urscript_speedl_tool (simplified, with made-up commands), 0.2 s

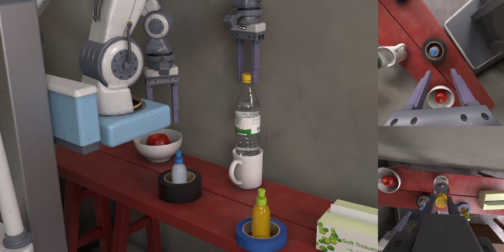R 137 339 1324, 0 100 0, 73 0 -68, 31. L -81 439 1312, 0 100 0, -97 0 -25, 50. Camera 1134, -1 33 94, 100 4 0

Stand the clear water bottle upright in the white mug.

right: speedl(in_tool([0.001, 0.000, 0.157, 0.00, 0.00, 0.00]), a=5)
right: rq_move(183)
left: speedl(in_tool([0.000, 0.000, 0.000, 0.00, 0.00, 0.00]), a=5)
left: rq_move(95)
